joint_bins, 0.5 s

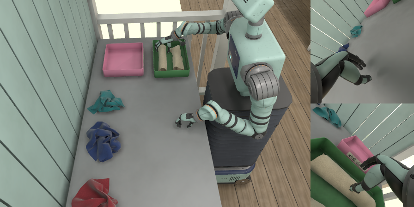R joints -1 52 2 133 51 -82 59, 427 -342 91, 21 -1 -98, 98 -4 21, 58, tips 13 4 105, 18 74 106, 4 75 106. L joints -9 2 -3 144 44 -104 22, 339 200 37, 8 -2 -100, -96 26 -9, 27, tips 13 -20 104, 18 -59 106, 3 -60 105. Torso joints 237. Base. Camera 483 920 1067, 0 -65 -76, -100 2 -2

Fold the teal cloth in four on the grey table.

181 110 89 138 126 71 167 183 128 128 128 128 128 128 128 128 128 128 128 128 128 128 128 128 87 128 128 128 128 128 128 128 128 128 128 128 128 128
